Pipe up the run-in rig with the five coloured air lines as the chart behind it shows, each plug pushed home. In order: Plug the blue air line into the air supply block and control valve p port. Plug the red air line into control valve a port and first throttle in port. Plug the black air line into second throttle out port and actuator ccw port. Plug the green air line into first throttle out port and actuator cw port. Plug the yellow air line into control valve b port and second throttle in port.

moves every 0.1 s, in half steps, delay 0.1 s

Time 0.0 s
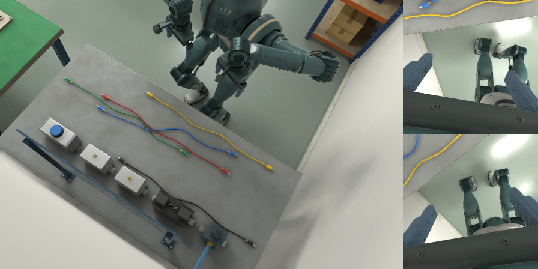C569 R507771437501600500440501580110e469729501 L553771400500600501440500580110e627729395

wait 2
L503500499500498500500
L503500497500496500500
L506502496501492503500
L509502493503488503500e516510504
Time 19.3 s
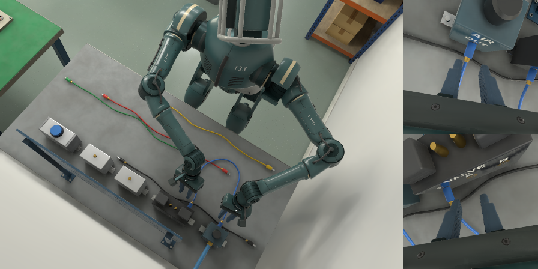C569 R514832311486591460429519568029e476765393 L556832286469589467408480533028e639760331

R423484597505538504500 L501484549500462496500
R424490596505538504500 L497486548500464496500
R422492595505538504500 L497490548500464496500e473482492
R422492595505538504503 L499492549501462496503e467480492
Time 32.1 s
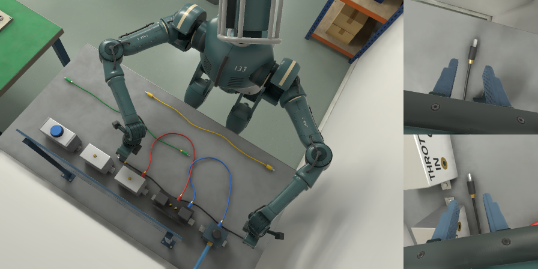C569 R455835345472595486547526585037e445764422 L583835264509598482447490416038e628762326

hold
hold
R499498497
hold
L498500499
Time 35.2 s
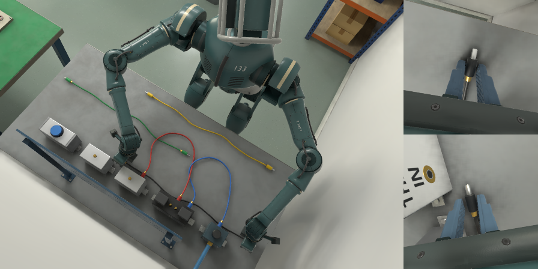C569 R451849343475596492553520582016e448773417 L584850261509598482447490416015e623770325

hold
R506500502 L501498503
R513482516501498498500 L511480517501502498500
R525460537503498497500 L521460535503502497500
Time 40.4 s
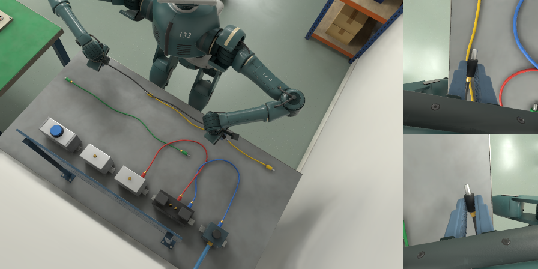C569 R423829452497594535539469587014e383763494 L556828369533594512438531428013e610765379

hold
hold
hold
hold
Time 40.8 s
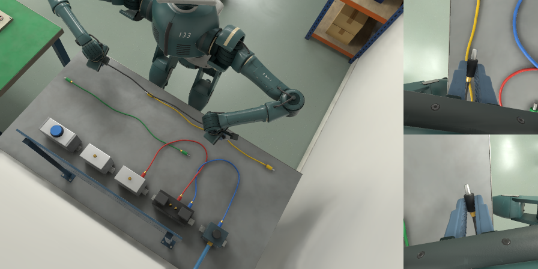C569 R423829451497594535539469587014e383763494 L556829369533594512438531428013e610765378

hold
hold
R493496485497490501500 L468496501497510501500
R486492469495478502500 L433492503497522503500
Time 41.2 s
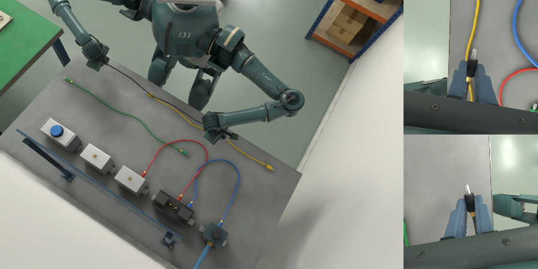C569 R423828450496594534537470588014e383763493 L554828369533594510436530429013e608764377

R478490456495468502500 L403490503496532505500
R474490448492462504500 L386490503495536509500
R474488443490460503500 L377490504495540509500e389462448
R475490442491460501500 L375490503495540509500e383466459
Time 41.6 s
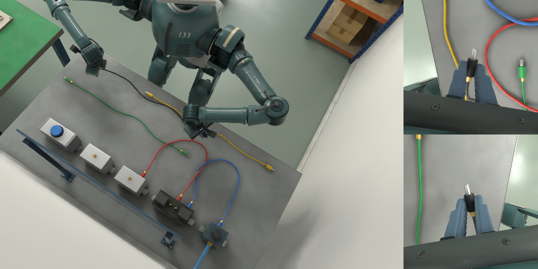C569 R418826441487595528516475595014e383762488 L534826370531595500421526444013e593758367

R475492442491458501500 L373492504497540509500e383476470
R473496441489458500500 L373496504496542511500e388486480
R473498441489458500500 L373498504496542511500e396492487
R474500443490460498500 L375498505498540510500e400496495
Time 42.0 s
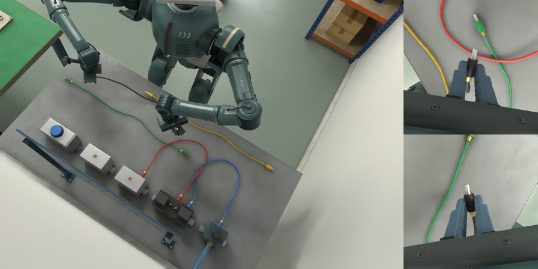C569 R412825428480597515486482597014e384761483 L506825370523597488406519471013e567753360

R475504442490458498500 L373504504498542510500
R475508442490458498500 L373508502498542510500
R475512442491460497500 L375514503500540511500
R475518442491460495500 L376516501500540511500
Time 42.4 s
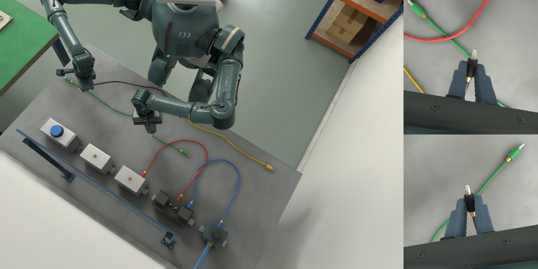C569 R406826414479598500453490588014e384762481 L475827372510598483401511505013e540755361

R473524441491458495500 L377522499500540511500
R471528440491458495500e502508488 L377528497500540511500
R470532438493462495500 L382532490501540509500
R470532436493464495500 L389532482501536509500
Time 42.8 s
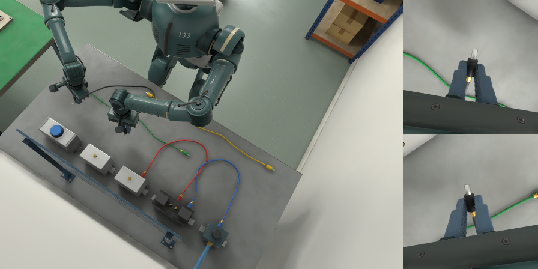C569 R400833400485598489428497570014e385764477 L449833372498598483406504534013e522762366

R471532440495468496500 L406532476502530507500
R473530447495476496500 L426530470502524507500
R479524458497484497500 L449524471502516505500
R483516470498490499500 L469518474501510503500
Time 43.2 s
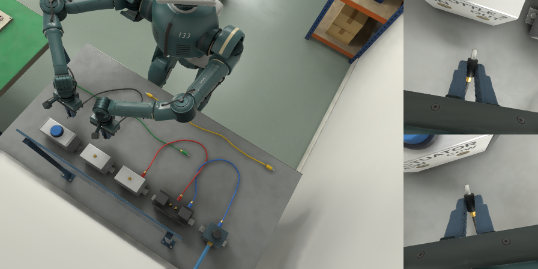C569 R394838390490598483417501556014e386768472 L432838368490599486413499550013e512768371

R490508486 L487512484
L496504492
R502500501
hold
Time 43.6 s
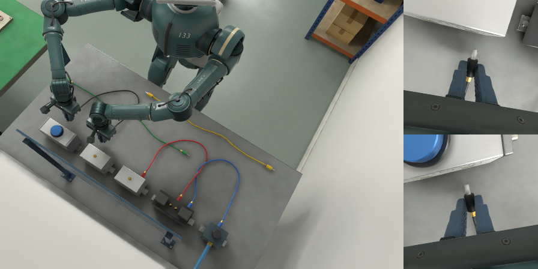C569 R393840387490598482415501553014e387770469 L429840366489598486415498553013e509772374

hold
R500500500
hold
L502498501
hold
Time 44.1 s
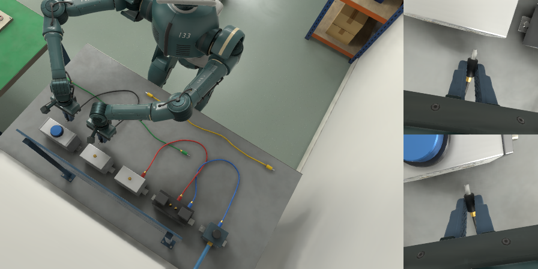C569 R393840387490598482415501553014e387770469 L430840365489598486415498553013e509771374

L499500502
hold
hold
hold
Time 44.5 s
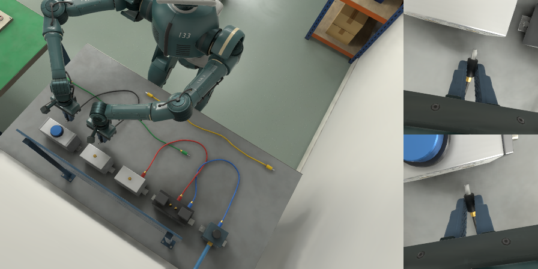C569 R393840387490598482415501553014e387770469 L430840366489598486415498553013e509771374

R491500497501498498500 L502500490
R483500494 L505502481
R482500491503500499500 L501502479
R485500490 L498500482
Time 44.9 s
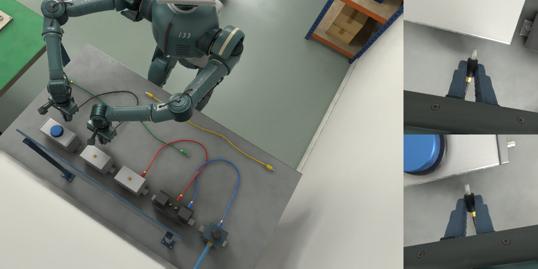C569 R390840386492598483415502553014e387770469 L430840363489598486415498553013e510772373

R491500490 L494500487
R493500491 L493500489
R495500490 L495500492
R495500490 L495500492
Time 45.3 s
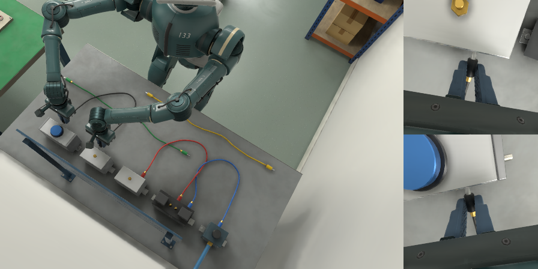C569 R388840384492598484415502553014e388770467 L429841360489598486415498553013e509772374

R495500492 L495500492
R493500491 L495500492
L496500492
hold
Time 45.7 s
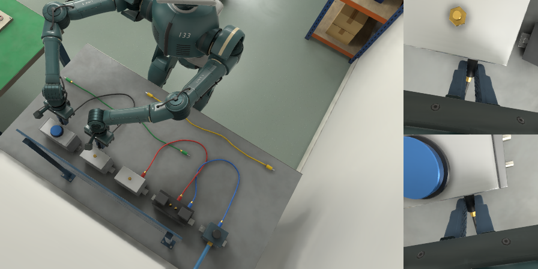C569 R387840382492598484415501553014e389771465 L428841359489599487415498553013e507773375

hold
R493500489 L493500489
R488500481 L490500481
R485500477 L487500478
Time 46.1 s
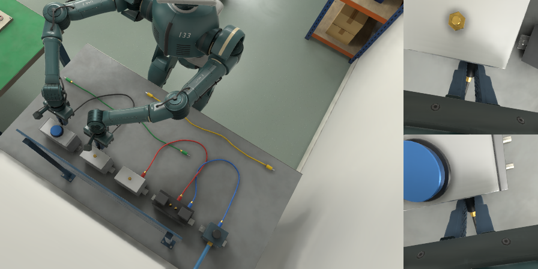C569 R387840381492598484415501553014e389771464 L427841358489599487415498553013e506773376

R484500475 L486500475
R486500475
hold
hold
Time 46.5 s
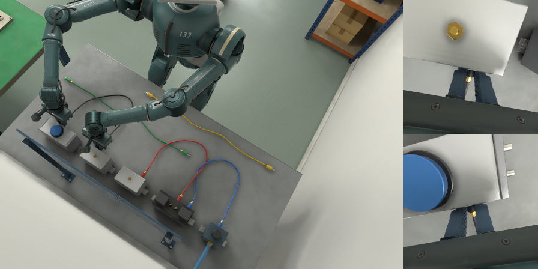C569 R386840380492599486415501553014e391772461 L427841357490599488415498553013e504775378

R496500494 L496500492
R501500503 L501500503
R503500503 L503500503
R503500503
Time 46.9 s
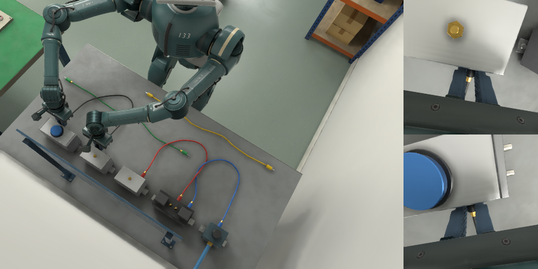C569 R386840380491598484415501553014e389771463 L427841357489598486415498553013e506774376

hold
hold
R503500503501500498512 L503500503500500500513
hold
L502498501
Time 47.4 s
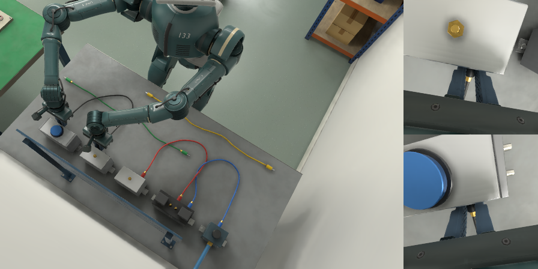C569 R386840380492598483415502553019e389771464 L427841357489598486415498553024e506774376

hold
R500488506500506500500 L506488500500494500500
R502466518499516502500 L520466503497484501500
R503454531497528503500 L543454505496470500500
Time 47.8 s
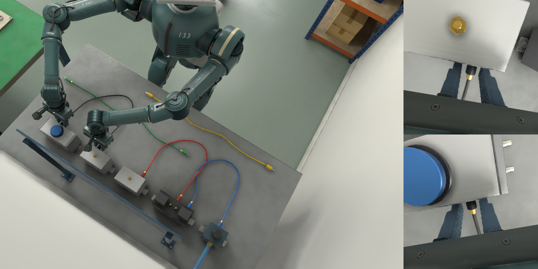C569 R387839381492598484416502554026e389771464 L428840357489598486414498551026e507773375

R503458544496538505500 L566458505495458502500e554450463
R501468554496546505504 L582468503494452504503e566450460
R501478556495548507500 L589478501493450502500
R501486556495548507500 L592486500494448500500
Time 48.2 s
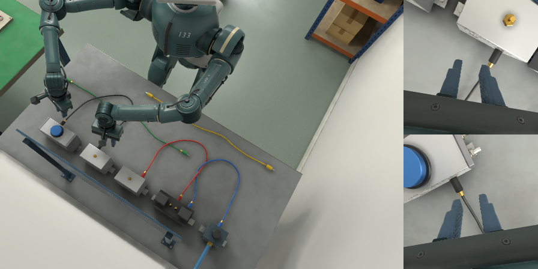C569 R387830392483597485437501578030e385764475 L443830358493597478402498520029e522761366

R500490558495548507500 L594490501492448499500
R500494558497548508503 L592494500492450499503
R499496555499550508500 L592496500492448499500
R499500555499550508500 L590500499492448497500
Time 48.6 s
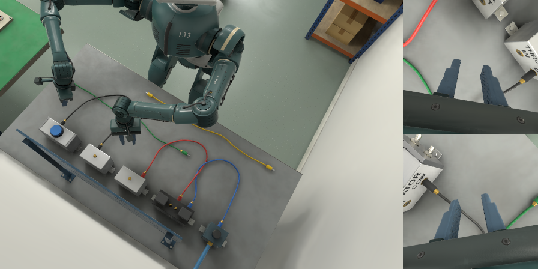C569 R387828403474596489465501594033e384763482 L461828358502596472401498487032e532757363

R501506556499548508500 L590504499493448495500
R501510556500548506503e498496516 L589510501493448495503
R501514556502550507500 L589514501493448495500
R501516554501548509500 L588516498496450494500e541500494
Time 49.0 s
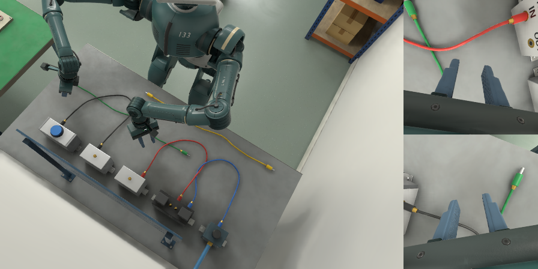C569 R387829417466594501506501600036e383763487 L483829358518594470416499446035e545755360

R501518554502546507500 L585516500496452494500e543500494
R500518551504542506500 L581518500496456494500e540504496
R500518545504536506500 L572518501496462494500
R501516537502528505503 L559516501498470495503
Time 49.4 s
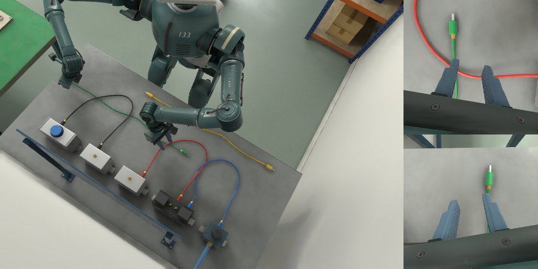C569 R387833428463592515538500592036e383765489 L502833358532592475440499420035e554756359

R500514530501520503500 L546514502499478497500
R499510519502512501500 L528510500499488497500
L511504500
hold
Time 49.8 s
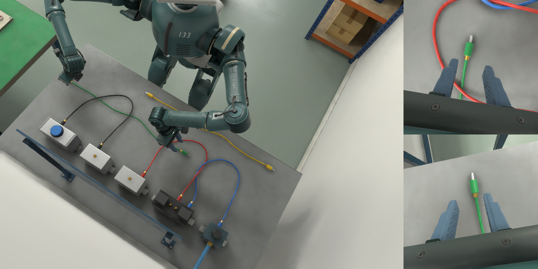C569 R387836434464591521550500586039e383766491 L510836358537591479452500412038e558757358

L500500500
hold
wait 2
R495518507499502502491 L510518497502500501491
R490536511499504502484 L519536494502500501484
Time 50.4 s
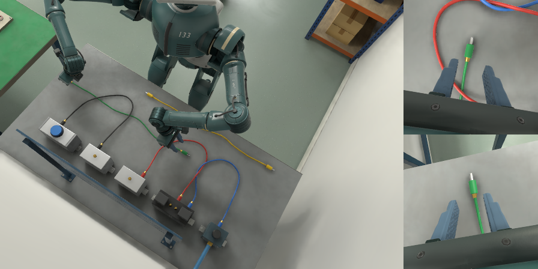C569 R387836434464591521550499586039e383766490 L510836358537590479451500413038e558757358

R486544514499504502500 L522544493
R486544514500504500500 L520544492
R487538512 L517538494
R489532507 L514532492
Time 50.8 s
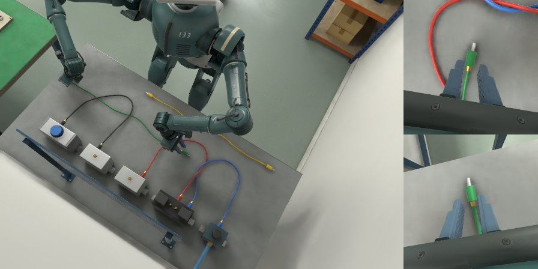C569 R384846437464591523553500585023e383770492 L515845357537591480452500412022e561763358

R492522505 L508522495
R494516504 L508516496500502500500
hold
R497502501
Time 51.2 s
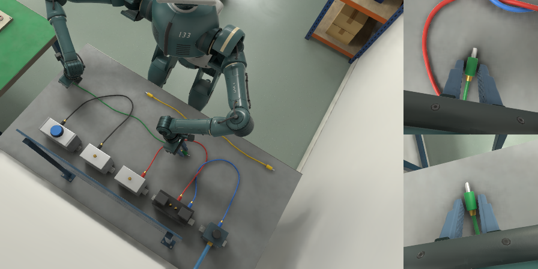C569 R383850438464591522553500585023e382772492 L517849356536591480451500413022e562764358

hold
hold
R497502501499500502477 L503504499500500500478
hold
R498502499
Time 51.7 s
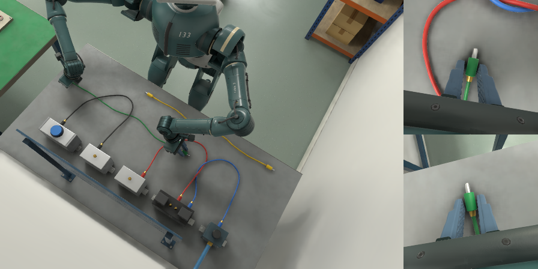C569 R383850438464591522553501585016e382772493 L517850356536591480451500413016e562764358

hold
R504490506501500496500 L501490498498500499500
R514466520503500491500 L503466503
R529444543507498486500 L509442516500504500500
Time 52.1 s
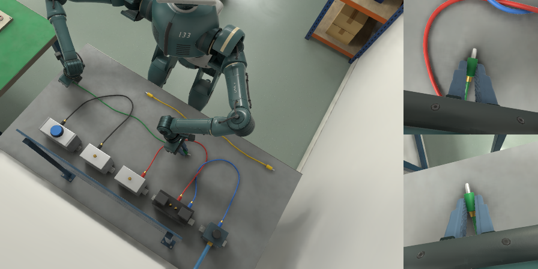C569 R383848439466591523553499585014e382771493 L517848356537591480451500413013e563764358

R547436569512494479500 L514434526500506500500e527460508
R559442588516492474500 L516442532500510500500
R565454596519492473500e512490573 L519454535501512498500
R569458596521490472500e513490569 L516456538501514498500
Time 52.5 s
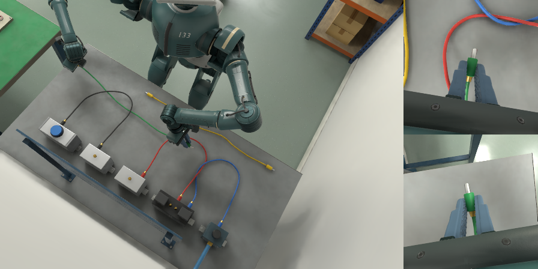C569 R394836455479593529547483586014e383768507 L520835362535591477446500416013e568757359

R573452591521484472500 L511452540500520500500
R565450556518474481500 L492450533500530500500
R548452497509460493500 L468452518501542498500
R530460443500450500500 L446462501501550498500
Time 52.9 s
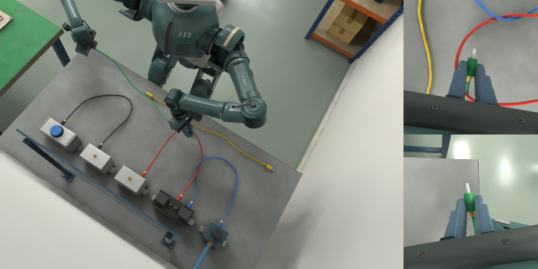C569 R409824468486591538525466591014e385766515 L519823369529591469427500432013e570750361

R514474411493448506500 L439474486500550500500
R505484395486450508500 L436484476500550500500
R500492385484450509500 L433492473500550500500e472490500
R497498382482448508500 L431500472500550500500
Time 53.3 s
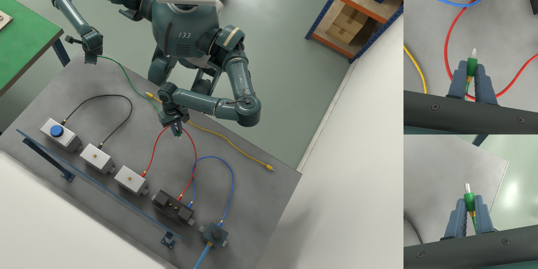C569 R411820446469592522490473596014e383760494 L505819365515591461407500464013e564747361

R497506382483448506500 L432506471500548500500
R499516382482450504500e509494441 L432516471500548500500
R499526380480450503500 L432524471497550501500
R498534380480450501500 L434534471498550499500
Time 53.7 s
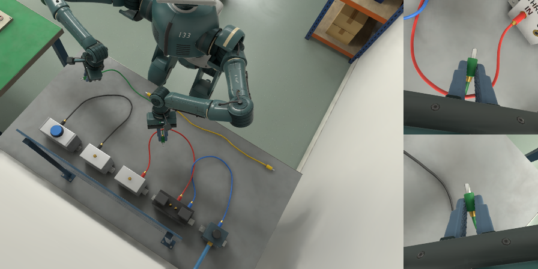C569 R411823420462592496455485588014e385760480 L490823359500591458400500500013e558749360

R495542381481450499500 L433540469500550500500
R492546382482452498500 L431546466500548500500
R490546388484456496500 L435548461500544500500
R486544401486462497500 L442544460500538500500
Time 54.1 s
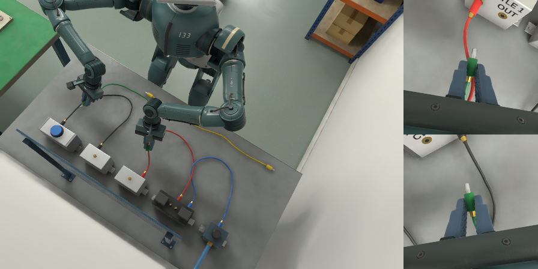C569 R410832395469591472426495567014e387765471 L475832351485591460406500535013e552756359

R483542419490470498500 L451540459500530500500
R482534438494478498500 L462532465499522502500
R482526455496486499500 L474524471499514502500
R487516472 L484514481500508500500
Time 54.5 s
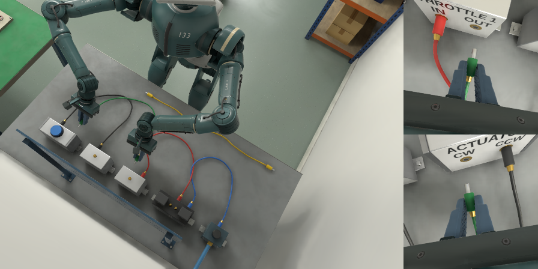C569 R407839380476590463416500553014e388770466 L466840343478590464414500551013e548761358

R495508492500498500500 L493506491
R498500499
hold
hold
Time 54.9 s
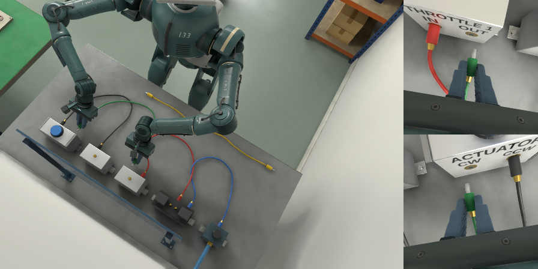C569 R406840379476590463415500553014e389771465 L465840342477590464415500553013e547762358

hold
R489500500 L503500492
R482500498501500498500 L504500484503500499500
R481502495 L502500482
R484502492 L497498484
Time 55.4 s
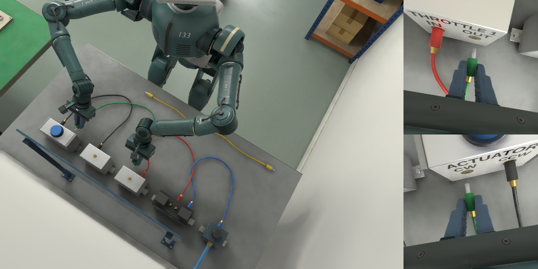C569 R403840378477590463415500553014e388771466 L466840340478591465415500552013e548762358

R489500490502500501500 L495500490
R493498489 L495500492e493492502
R495498490 L495500490e493492502
R496500492 L495498490e496500500
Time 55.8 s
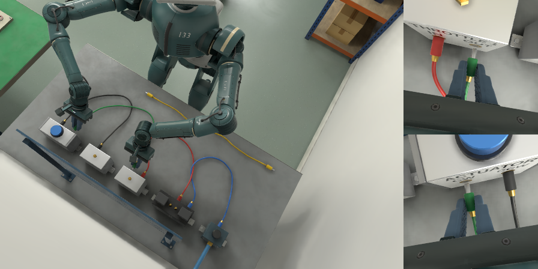C569 R401840376477590464415500553014e389771464 L465840337478591465415499552013e546761358

R495502492 L495502492
R493500491 L493500491
R496500494
hold
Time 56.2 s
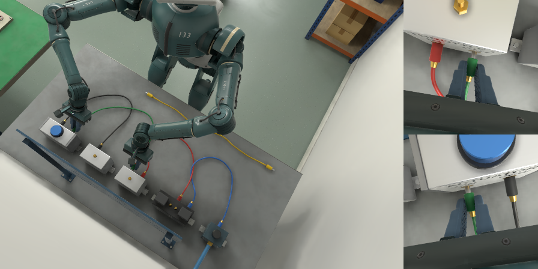C569 R400840375477590464415500553014e390771463 L464841336478591466415499552013e546762358

hold
R493500489 L493498489
R489500483 L490498481
R486500480 L487498478
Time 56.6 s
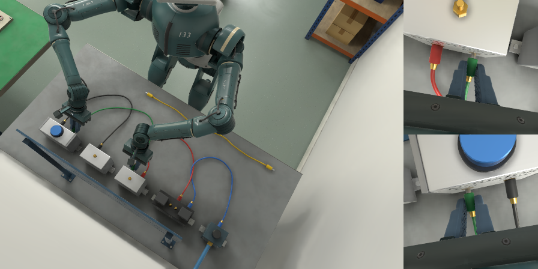C569 R400840373477591464415499553014e390771462 L463840335478591466415500553013e545762359

R485500477 L486498475
R487500478 L486498475
hold
hold
